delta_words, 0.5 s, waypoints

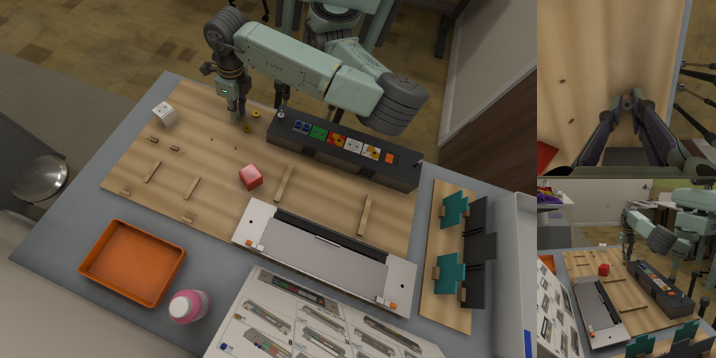R -73 586 491, 0 100 0, 39 0 92, 16. Base. Camera 624, 3 90 42, 100 -4 0

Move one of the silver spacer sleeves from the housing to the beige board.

R down 5 tipaway 0 close 3 B500500500
